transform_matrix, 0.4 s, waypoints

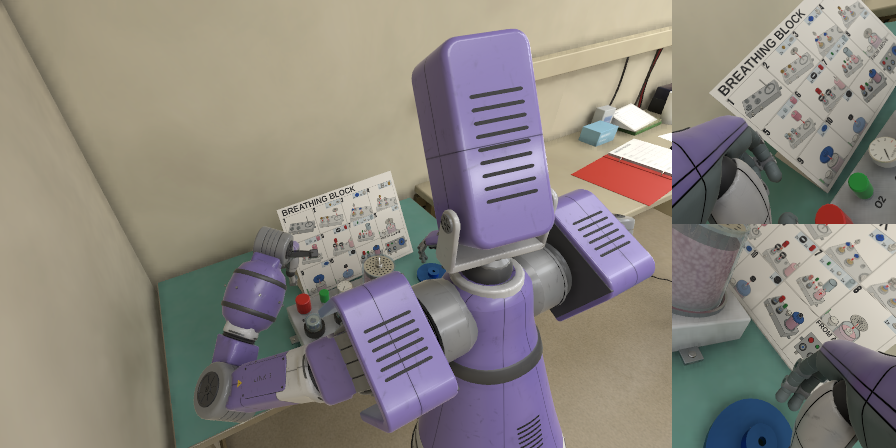R 415 -267 68, 0 0 -100, 87 49 0, 50, tips 15 14 124, 23 79 125, 7 79 125, -10 40 66. L 440 181 212, 0 0 -100, -92 39 0, 19, tips 17 -23 107, 17 -70 108, 6 -44 74, -10 -40 66. Base. Camera -256 347 910, 73 -31 -61, -43 -90 -7
right matrix: -0.493 0.870 -0.002 0.415 0.870 0.493 0.003 -0.267 0.003 -0.001 -1.000 0.068; gripper: 0.050; thumb: 0.015 0.014 0.124; index: 0.023 0.079 0.125; middle: 0.007 0.079 0.125; ring: -0.010 0.040 0.066
left matrix: -0.389 -0.921 -0.002 0.440 -0.921 0.389 -0.003 0.181 0.003 0.001 -1.000 0.212; gripper: 0.019; thumb: 0.017 -0.023 0.107; index: 0.017 -0.070 0.108; middle: 0.006 -0.044 0.074; ring: -0.010 -0.040 0.066
base: 0.000 0.000 0.000

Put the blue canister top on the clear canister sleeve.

right matrix: -0.493 0.870 -0.005 0.414 0.870 0.493 -0.006 -0.270 -0.002 -0.007 -1.000 0.028; gripper: 0.049
left matrix: -0.390 -0.921 -0.003 0.441 -0.921 0.390 -0.001 0.182 0.002 0.002 -1.000 0.212; gripper: 0.020; thumb: 0.017 -0.022 0.106
